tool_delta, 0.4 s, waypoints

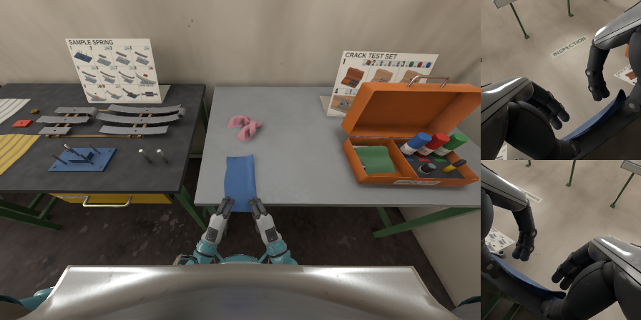R 44 570 205, -36 39 85, -11 -92 38, 27, tips 15 24 124, 21 66 126, 4 66 125. L -36 571 205, 35 39 85, -10 92 -38, 28, tips 15 -24 124, 21 -68 125, 4 -67 125. Base. Head 0 54. Camera 1398, 0 81 58, 100 0 0

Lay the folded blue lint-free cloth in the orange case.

R502501492500500500487t500506500i500492500m500492500 L503499492500500500487t500493500i500507500m500508500 B500500500
